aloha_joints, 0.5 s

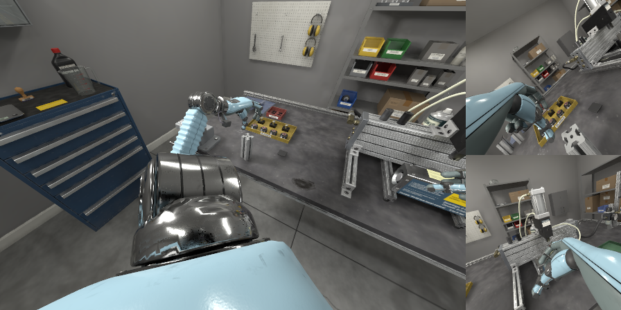R joints 73 32 -58 96 -137 46 -82, 580 186 1084, -20 76 -62, 98 20 -7, 58, tips 16 52 128, 25 126 127, 6 126 127, -11 127 122, -27 130 107. L joints -17 32 73 113 62 -72 -18, 265 640 1022, 23 11 -97, -87 -42 -25, 56, tips 16 -53 128, 26 -126 127, 6 -125 127, -9 -63 72, -21 -61 63. Torso joints 417. Camera 59 82 1380, 17 71 -68, 97 -23 0
[-0.301, 0.558, 1.267, 1.978, 1.083, -1.255, -0.315, 0.52, 0.016, -0.053, 0.128, 0.026, -0.126, 0.127, 0.006, -0.125, 0.127, -0.009, -0.063, 0.072, -0.021, -0.061, 0.063, 1.270, 0.550, -1.008, 1.678, -2.392, 0.805, -1.423, 0.53, 0.016, 0.052, 0.128, 0.025, 0.126, 0.127, 0.006, 0.126, 0.127, -0.011, 0.127, 0.122, -0.027, 0.130, 0.107, 0.417]

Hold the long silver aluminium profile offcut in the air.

[-0.356, 0.360, 1.247, 2.123, 1.077, -1.207, -0.360, 0.48, 0.016, -0.055, 0.128, 0.025, -0.122, 0.127, 0.007, -0.123, 0.127, -0.010, -0.063, 0.072, -0.020, -0.061, 0.063, 1.270, 0.550, -1.008, 1.678, -2.392, 0.805, -1.423, 0.53, 0.016, 0.052, 0.128, 0.025, 0.126, 0.127, 0.006, 0.127, 0.127, -0.011, 0.127, 0.122, -0.027, 0.130, 0.107, 0.417]
